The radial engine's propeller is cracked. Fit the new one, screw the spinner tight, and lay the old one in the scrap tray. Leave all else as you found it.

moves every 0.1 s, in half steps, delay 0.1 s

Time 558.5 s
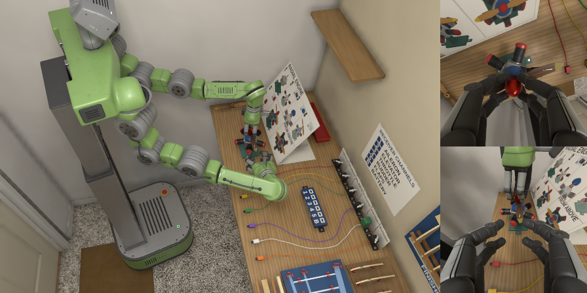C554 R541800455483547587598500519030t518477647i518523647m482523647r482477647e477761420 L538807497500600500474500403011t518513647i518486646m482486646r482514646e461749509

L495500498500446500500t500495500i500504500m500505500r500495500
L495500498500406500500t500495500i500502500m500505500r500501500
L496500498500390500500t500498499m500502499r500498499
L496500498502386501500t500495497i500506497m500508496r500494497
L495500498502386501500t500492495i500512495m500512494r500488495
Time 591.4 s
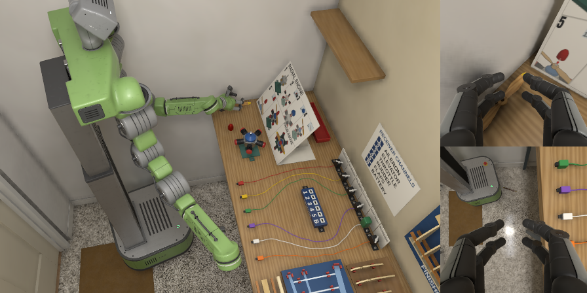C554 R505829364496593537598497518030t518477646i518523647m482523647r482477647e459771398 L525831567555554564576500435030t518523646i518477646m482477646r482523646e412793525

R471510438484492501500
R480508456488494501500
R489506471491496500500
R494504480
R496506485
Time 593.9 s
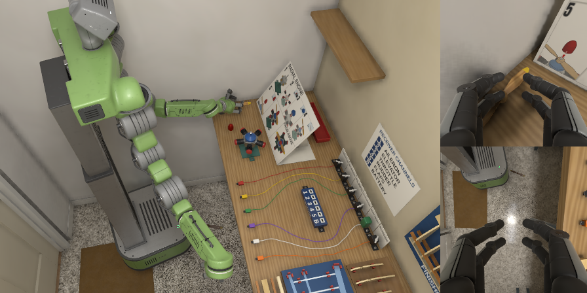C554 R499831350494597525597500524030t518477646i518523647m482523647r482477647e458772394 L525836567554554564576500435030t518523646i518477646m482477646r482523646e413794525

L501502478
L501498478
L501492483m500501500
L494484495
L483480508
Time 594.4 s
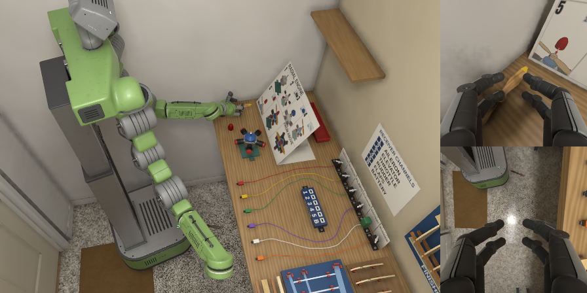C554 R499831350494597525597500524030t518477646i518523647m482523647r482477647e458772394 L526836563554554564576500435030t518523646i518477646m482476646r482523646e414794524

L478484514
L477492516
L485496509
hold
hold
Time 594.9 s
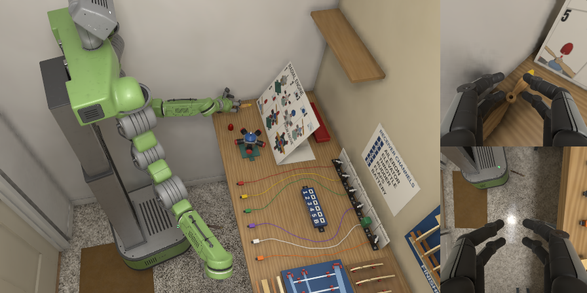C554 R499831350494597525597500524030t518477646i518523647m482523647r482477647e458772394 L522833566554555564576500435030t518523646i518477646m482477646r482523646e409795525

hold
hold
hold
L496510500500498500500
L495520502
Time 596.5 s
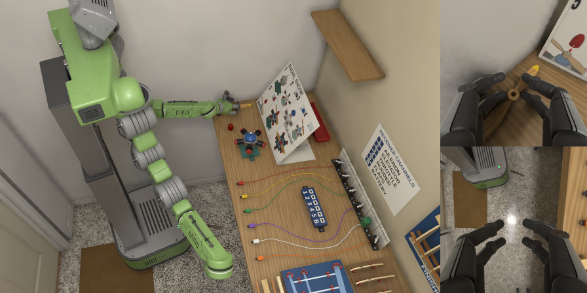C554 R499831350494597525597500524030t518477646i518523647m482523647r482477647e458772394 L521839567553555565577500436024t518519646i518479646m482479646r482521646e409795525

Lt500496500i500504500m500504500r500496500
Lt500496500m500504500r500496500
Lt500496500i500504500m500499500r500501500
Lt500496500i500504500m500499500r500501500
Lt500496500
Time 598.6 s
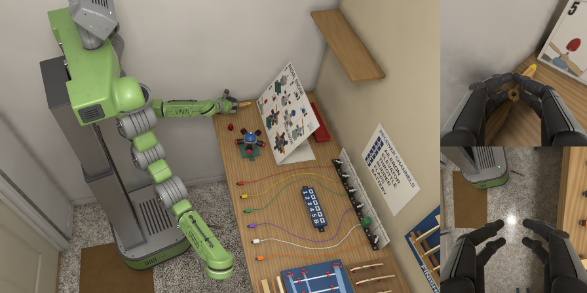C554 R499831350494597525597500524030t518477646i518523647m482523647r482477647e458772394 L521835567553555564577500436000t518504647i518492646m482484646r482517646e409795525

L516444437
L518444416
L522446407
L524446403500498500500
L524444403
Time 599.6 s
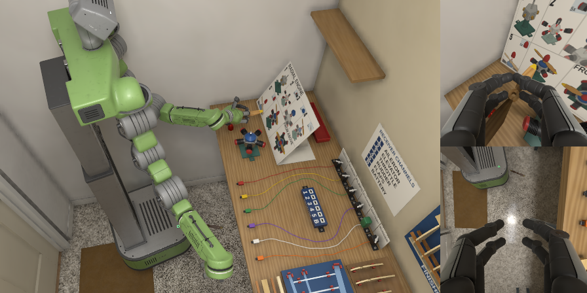C554 R499831350494597525597500524030t518477646i518523647m482523647r482477647e458772394 L532806524553554565578500437000t518505646i518492646m482484646r482517646e426784510

L523446405
L522450409
L518468422
L511498441
L507520466
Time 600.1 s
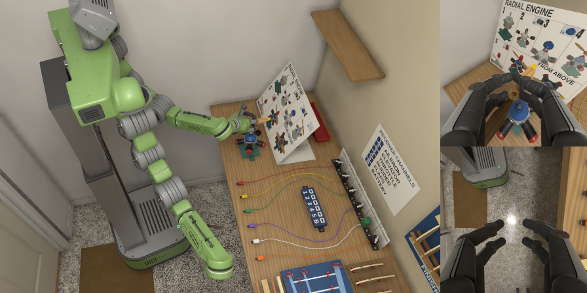C554 R499831350494597525597500524030t518477646i518523647m482523647r482477647e458772395 L538794501553554565578500437000t518505646i518492646m482484646r482518646e437773497

L503526484
L500522496
L497516497
L497508497i500503499
hold
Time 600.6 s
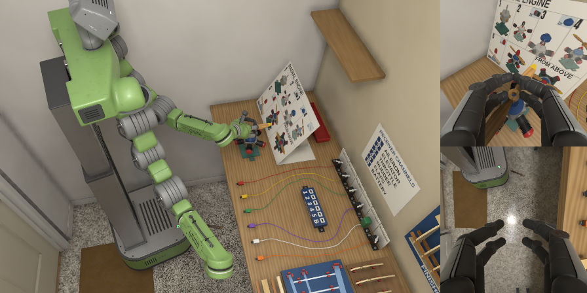C554 R499831350494597525597500524030t518477646i518523647m482523647r482477647e458772395 L539799498553554565578500437000t518505646i518492646m482484646r482518646e439772495

L499502497
hold
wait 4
L499506497
L499512497
L499516497
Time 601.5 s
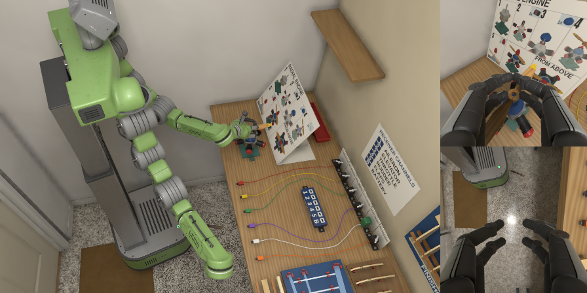C554 R499831350494597525597500524030t518477646i518523647m482523647r482477647e458772395 L539800498553555565578500437000t518505646i518492646m482484646r482518646e438772495

L499514497
L499514497
L499514497
hold
hold
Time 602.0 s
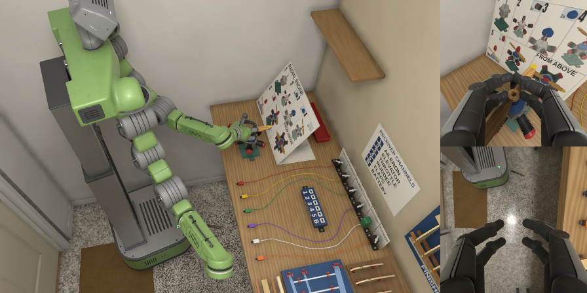C554 R499831350494597525597500524030t518477646i518523647m482523647r482477647e458772395 L539804498553554565578500437000t518505646i518492646m482484646r482518646e438773495

hold
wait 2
L497510497
L497516497
L499518497
L500516496
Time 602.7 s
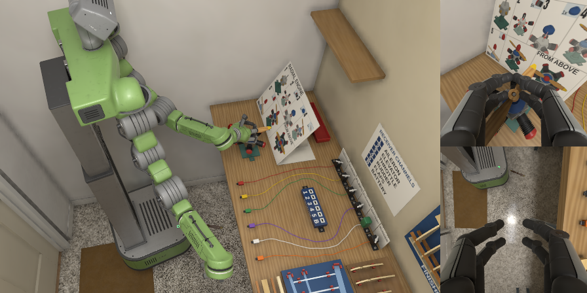C554 R499831350494597525597500524030t518477646i518523647m482523647r482477647e458772395 L539805498553554565578500437000t518505646i518492646m482484646r482517646e438774495

L499514497
L499510497
hold
hold
Lt500503499i500499499m500501499r500498499
Lt500513500i500490500m500497500r500502500
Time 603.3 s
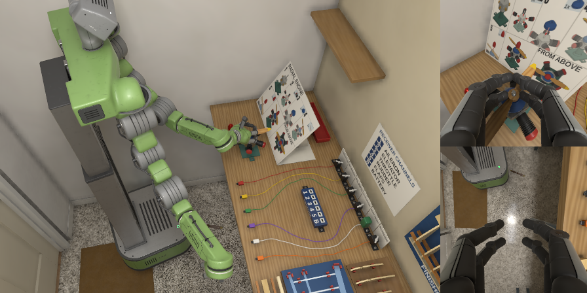C554 R499831350494597525597500524030t518477646i518523647m482523647r482477647e458772395 L539808498553554565578500437000t518505646i518492646m482484646r482517646e438774495

Lt500518501i500485501m500494501r500505501
Lt500515501i500486501m500494501r500505501
Lr500504500
L497500497i500497500m500498500
hold
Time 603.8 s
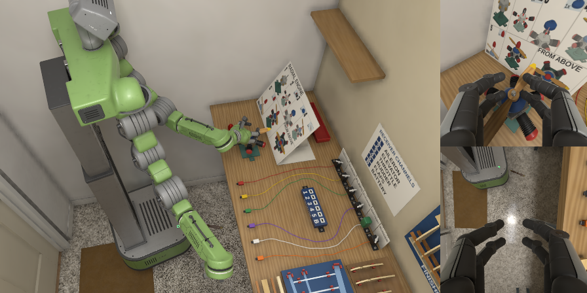C554 R499831350494597525597500524030t518477646i518523647m482523647r482477647e458772395 L539808498553555565578500437030t518523647i518477647m482478647r482522647e438774495

Lt500499500i500501500
L499498497
L499484497
L499468497
L496456500498500499500
L493454506495494498500
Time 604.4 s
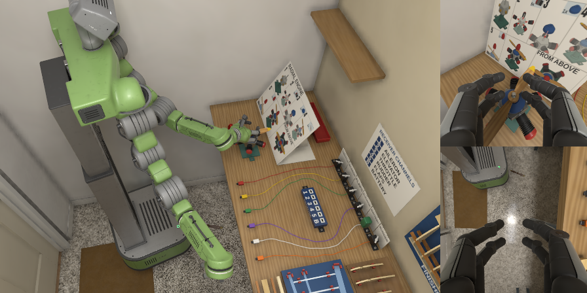C554 R499831350494597525597500524030t518477646i518523647m482523647r482477647e458772395 L539805498553555565578500437029t518523647i518477647m482477647r482523646e438773495

L486476516478478495500
L482502525461462489500
L479520532449454486500
L476528539446450484500
L473528540446448484500
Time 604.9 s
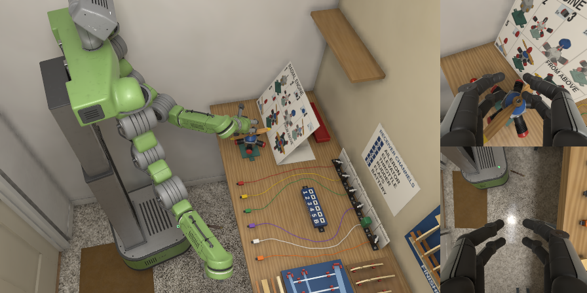C554 R499831350494597525597500524030t518477646i518523647m482523647r482477647e458772395 L535802505541570559590477464029t518523647i518477647m482477647r482523646e439773500

L471528540448448485500
L471530540447448487500
L471530540449448488500
L473530540456442495500
L473530540463436505500
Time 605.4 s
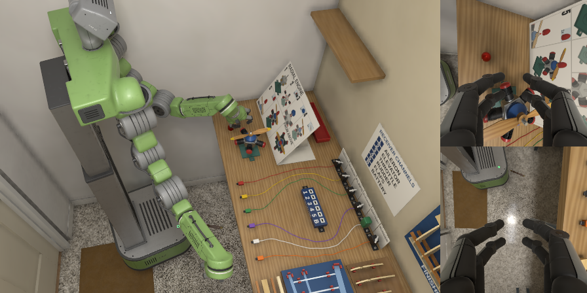C554 R499831350494597525597500524030t518477646i518523647m482523647r482477647e458772395 L528809515530587538590461519029t518523647i518477647m482477647r482523646e437777509

L473530540465434508500
R502506496 L474530539465434508500
L473532540464432508500
L474530539464434508500
L477530531470444508500
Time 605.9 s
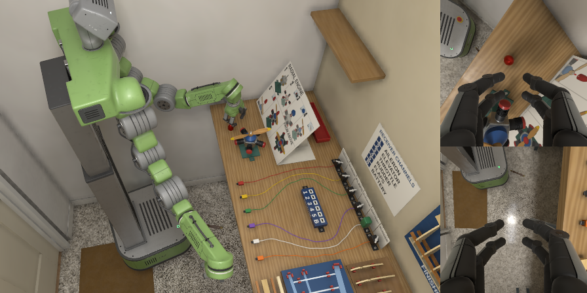C554 R499831350494597525597500524030t518477646i518523647m482523647r482477647e458772395 L521818525507598517561482577029t518523647i518477647m482477647r482523646e441777519

L484530521475454506500
L487536514486474502500
L490538508
L492532503
L496522498
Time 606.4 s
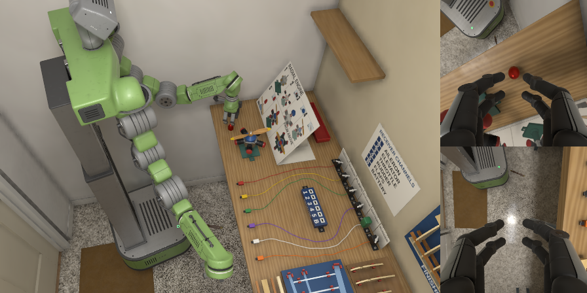C554 R499831350494597525597500524030t518477646i518523647m482523647r482477647e458772394 L517827531500600500532500595029t518523647i518477647m482477647r482523646e440781526

L496514498
L497510497
hold
hold
L496500498
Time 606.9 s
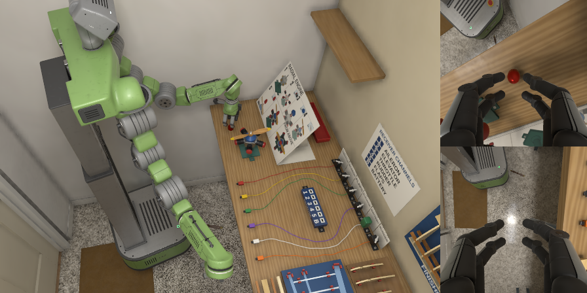C554 R499831350494597525597500524030t518477646i518523647m482523647r482477647e458772394 L517831531500600500532500595029t518523647i518477647m482477647r482523646e439782526

hold
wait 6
L496514498
L495530498501500503500
L495536496
L497532497
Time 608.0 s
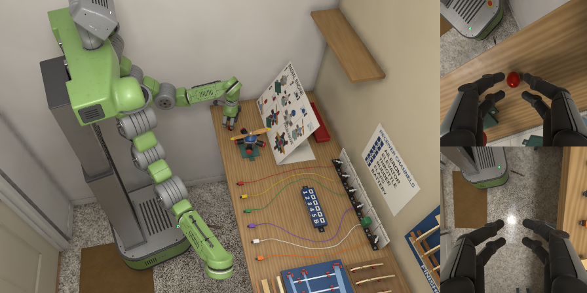C554 R499831350494597525597500524030t518477646i518523647m482523647r482477647e458772394 L516835532499600500532500595029t518523647i518477647m482477647r482523646e439783526

L497530497
L496526498
L497516497
hold
hold
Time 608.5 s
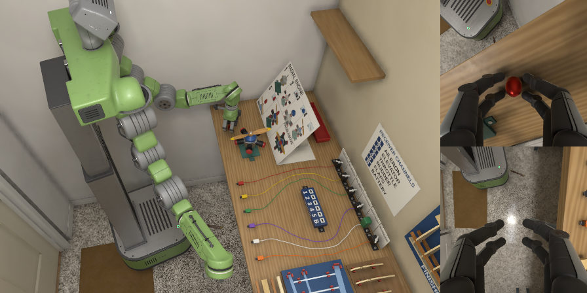C554 R499831350494597525597500524030t518477646i518523647m482523647r482477647e458772394 L516841531499600500532500595029t518523647i518477647m482477647r482523646e438785526

Lt500497500i500503500m500503500r500498500
Lt500495500i500505500m500505500r500495500
Lt500495500i500505500m500505500
Lt500495500i500505500m500505500r500495500
Lt500495500i500505500m500505500r500495500
Lt500495500i500505500m500505500r500495500
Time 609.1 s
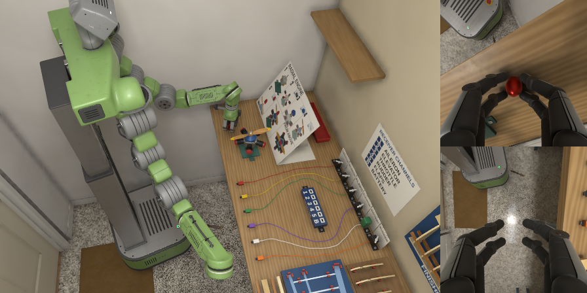C554 R499831350494597525597500524030t518477646i518523647m482523647r482477647e458772394 L516841531499600500532500595015t518515647i518484647m482483647r482517646e438785526

Lt500495500i500505500m500505500r500495500
Lt500495500i500505500m500505500r500495500
Lt500495500i500505500m500505500r500495500
Lt500495500i500505500m500506500r500495500
Lt500500499i500506500m500506500r500495500
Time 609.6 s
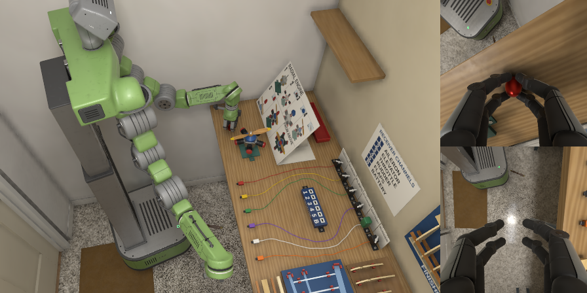C554 R499831350494597525597500524030t518477646i518523647m482523647r482477647e458772394 L516841531499600500532500595004t518510647i518489647m482489647r482511647e438785526

Lt500501499i500506499m500507499r500494499
L496500498t500497499i500503498m500504498r500497499
Lt500492498i500507497m500508496r500493497
Lt500489496i500511494m500512493r500488494
Lt500489495i500514493m500514493r500486493
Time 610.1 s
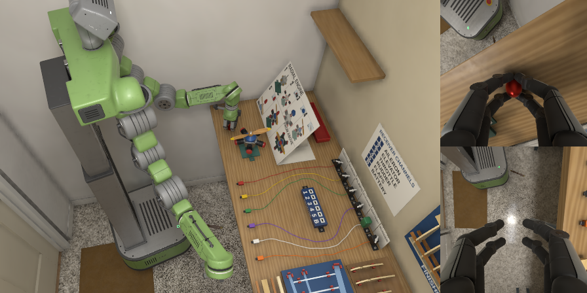C554 R499831350494597525597500524030t518477646i518523647m482523647r482477647e458772394 L516841532499600500532500595000t519507647i518493647m482492647r482508647e438785526

hold
hold
L497482497t499493497
L497460497
L498438495
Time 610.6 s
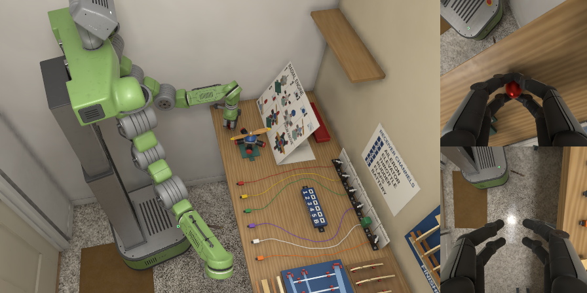C554 R499831350494597525597500524030t518477646i518523647m482523647r482477647e458772394 L516839531499600500532500595000t519505645i518495645m482494646r482507646e438785526

L500424491500496500500
L507424484500478500500
L513438475500458500500
L518450466500440500500
L520458461500428500500
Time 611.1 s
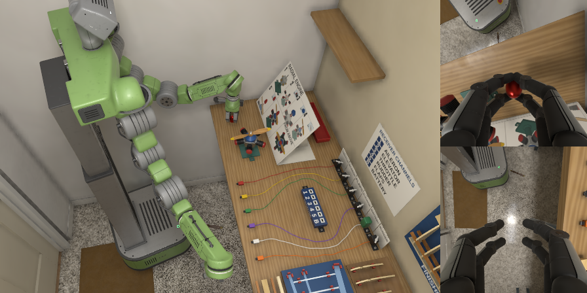C554 R499831350494597525597500524030t518477646i518523647m482523647r482477647e458772394 L518821528500600500512500599000t519505645i518495645m482494646r482507646e442779525

L522462457499424502500
L522464457499422502500
L524462456500422500500
L522462455500422500500
L522462455500424500500
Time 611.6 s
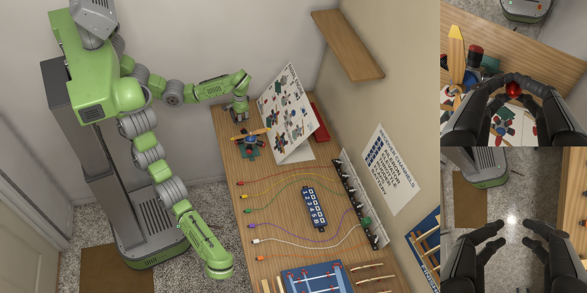C554 R499831350494597525597500524030t518477646i518523647m482523647r482477647e458772395 L525811517500600500444500583000t519505645i518495645m482494646r482507646e450773520

L522462457501424498500
L522462457501422498500
L520462456500422500500
L520462456500422500500
L519464458500424500500
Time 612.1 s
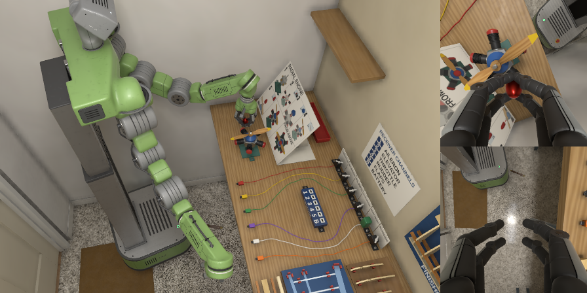C554 R499831350494597525597500524030t518477646i518523647m482523647r482477647e458772395 L533802506500600500404500527000t519505645i518495645m482494646r482507646e458765514

L517474462499426497500
L514486469499432497500
L509504476500452500500
L505516480500476500500
L500522489500490500500
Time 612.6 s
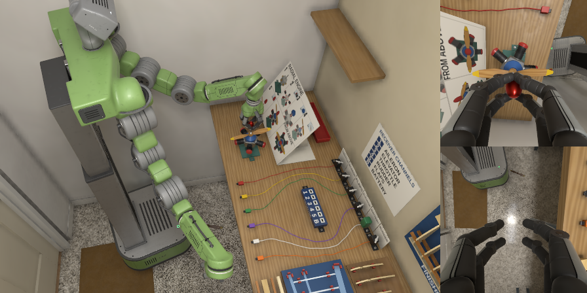C554 R499831350494597525597500524030t518477646i518523647m482523647r482477647e458772395 L538799498500600500404500472000t519505645i518495645m482494646r482507646e463757509

L498520495
L495514498
L494510499
hold
hold
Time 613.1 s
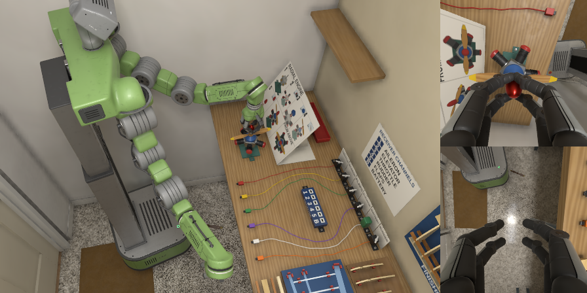C554 R499831350494597525597500524030t518477646i518523647m482523647r482477647e458772395 L538803497500600500405500469000t519505645i518495645m482494646r482507646e463758509

L495500498
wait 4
L494500499
L496504500
L495508502
L494510499
L495512498
L495512498
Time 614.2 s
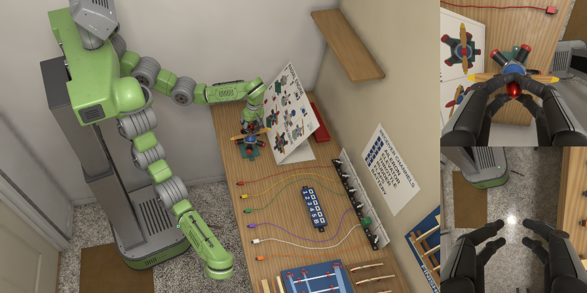C554 R499831350494597525597500524030t518477646i518523647m482523647r482477647e458772395 L538804497500600500405500469000t519505645i518495645m482494646r482507646e463759509

L494512499501500498500
L496512500
L495510498
hold
hold
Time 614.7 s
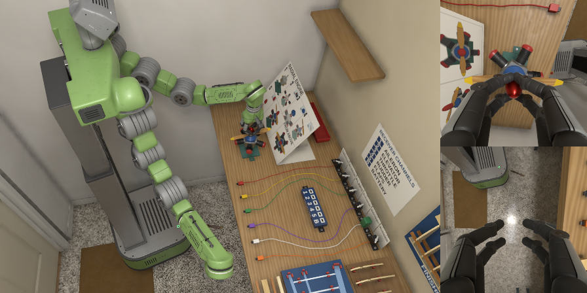C554 R499831350494597525597500524030t518477646i518523647m482523647r482477647e458772395 L538807497501600500405501469000t519505645i518495645m482495645r482506645e462760509

L494500499
hold
L494500499500518500500t499491496i500514494m500514494r500487494
L494502499502558501500i500515493m500514493r500486493
L494502499502594501500m500514493
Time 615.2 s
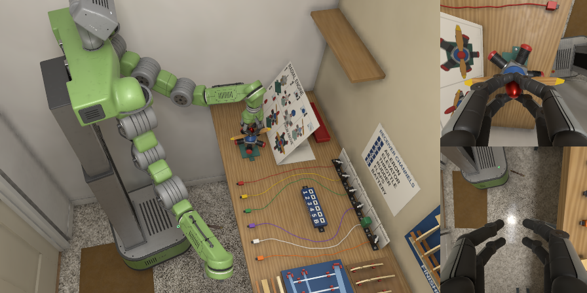C554 R499831350494597525597500524030t518477646i518523647m482523647r482477647e458772395 L538808497501600500402501479000t520504645i518495646m482495645r482506645e462761509

L494502499502608501500m500514493
L494502499502610501500
L494502499502610501500
L494502499501610503500
L496502500501610503500
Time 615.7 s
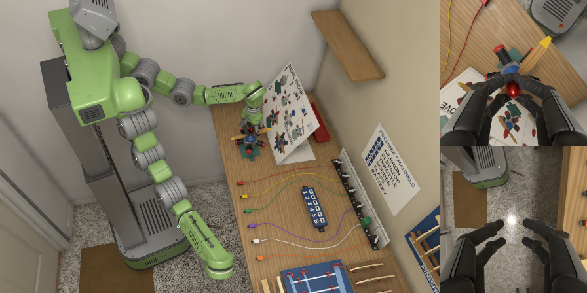C554 R499831350494597525597500524030t518477646i518523647m482523647r482477647e458772395 L538808497501600500428501569000t520504645i518495646m482495645r482506645e462760509

L496502500502610501500
L494502499503610499500
L496502500502612501500
L496502500502612501500
L496502500502612501500
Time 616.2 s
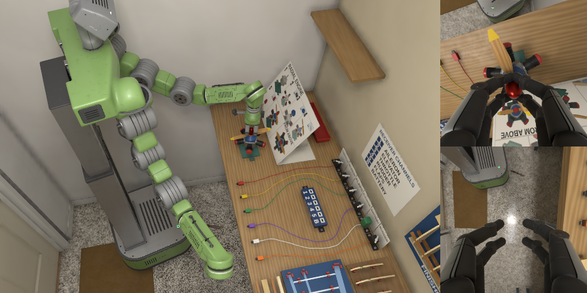C554 R499831350494597525597500524030t518477646i518523647m482523647r482477647e458772395 L538808497500600500521500598000t520504645i518495646m482496645r482506645e462759509

L496500500502610501500
L496500500502610501500
L496500500501610498500
L496500500501610498500
L496500500503610499500
